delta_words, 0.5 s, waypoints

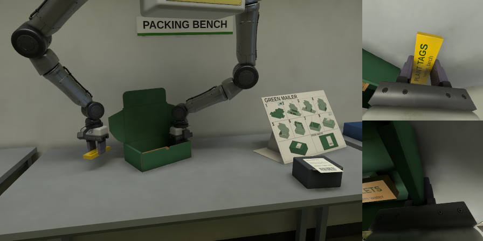R -9 414 1168, 0 100 0, 81 0 59, 9. L -366 369 1035, 0 100 0, -93 0 37, 39. Base. Camera 1245, -1 24 97, 100 3 0

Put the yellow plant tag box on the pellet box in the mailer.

R right 0 close 1 L left 8 up 46 near 11 ccw 37 close 3 B500500500
